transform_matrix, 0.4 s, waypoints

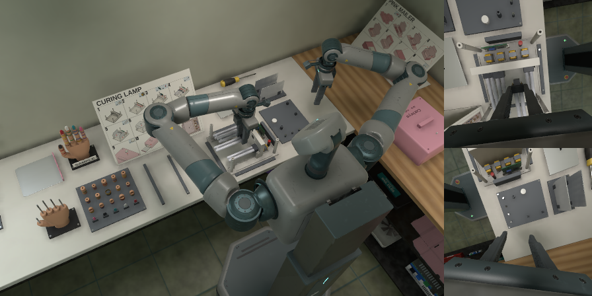R 459 -361 189, 0 0 -100, 90 -44 0, 60. L 453 2 111, 0 1 -100, -100 1 0, 31. Base. Camera -354 589 1464, 49 -30 -82, -47 -88 4
right matrix: 0.436 0.900 0.000 0.459 0.900 -0.436 -0.002 -0.361 -0.002 0.001 -1.000 0.189; gripper: 0.060
left matrix: -0.008 -1.000 -0.003 0.453 -1.000 0.008 0.005 0.002 -0.005 0.003 -1.000 0.111; gripper: 0.031
base: 0.000 0.000 0.000

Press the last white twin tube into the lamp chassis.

right matrix: 0.437 0.900 0.000 0.459 0.900 -0.437 -0.002 -0.362 -0.002 0.001 -1.000 0.189
left matrix: -0.008 -1.000 -0.001 0.452 -1.000 0.008 0.003 -0.019 -0.003 0.001 -1.000 0.090; gripper: 0.000
